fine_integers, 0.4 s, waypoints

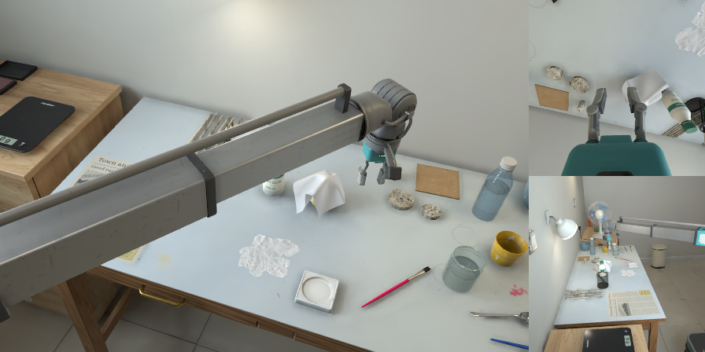R 872 -619 163, 0 1 -100, -43 90 0, 30. Camera 90 -616 843, 71 21 -68, 32 -95 3
87150,-61919,16267,-6912,30588,83,2997

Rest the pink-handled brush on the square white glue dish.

82285,-66531,16242,-84,31401,18,2998
